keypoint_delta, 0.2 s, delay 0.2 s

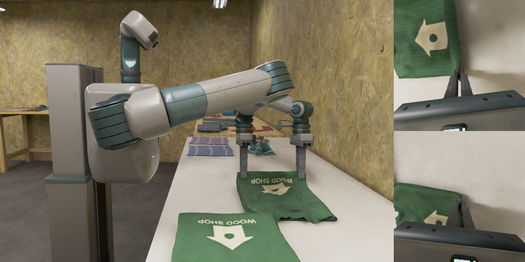R 186 350 1082, 0 99 -14, 1 14 99, 8. L 411 350 1079, 0 99 -14, 1 14 99, 8. Base. Camera 1206, 0 16 99, 100 0 0

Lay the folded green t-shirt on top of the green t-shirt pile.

R500422480498498498498498489 L498422481500498489500498498 B500500500
